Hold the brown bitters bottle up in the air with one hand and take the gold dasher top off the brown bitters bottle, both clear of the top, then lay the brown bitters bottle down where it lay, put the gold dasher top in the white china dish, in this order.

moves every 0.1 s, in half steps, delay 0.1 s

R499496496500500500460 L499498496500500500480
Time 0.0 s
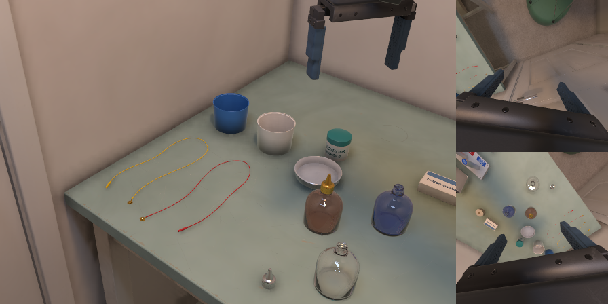C536 R545583414500600500404500471110e608525304 L416578355500600500404500471110e329456290

R499498496500506500460 L516500499499498498500e501522533
R502500499501514502460 L545504504499494496500e504538557
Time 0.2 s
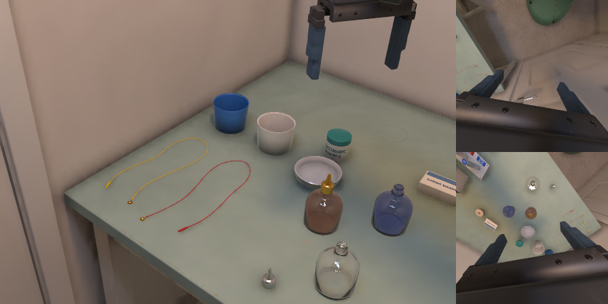C536 R545583414500600500404500472110e608525304 L416578355500600500404500471110e329456290

R503502503499524502460 L574510510496490493500e532536568
R506504505497532505460 L598516514495488491500e564528569
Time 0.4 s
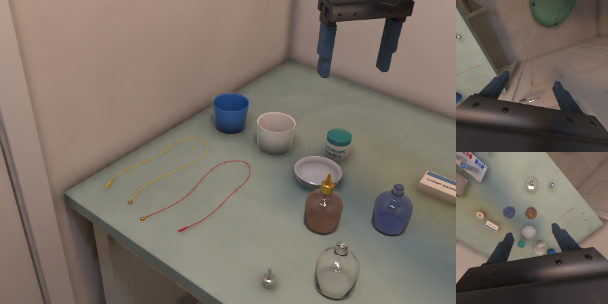C536 R545583414499600500402499478067e608525304 L422579356502600499405502468090e329459294

R506506505497536505475 L612516513497488488500e561542580
R505504503499538504500 L618516512497486488500e554556586
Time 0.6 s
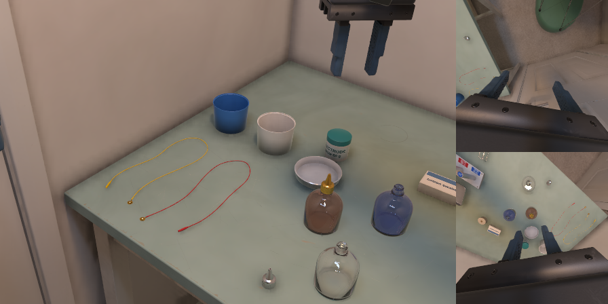C536 R545585416497600499400497490036e608525305 L433581358505600497407504464090e335461300

R503502503499536504500 L614516513495486489500e562550578
R503502503499536504500 L612516513494486487500e577540565
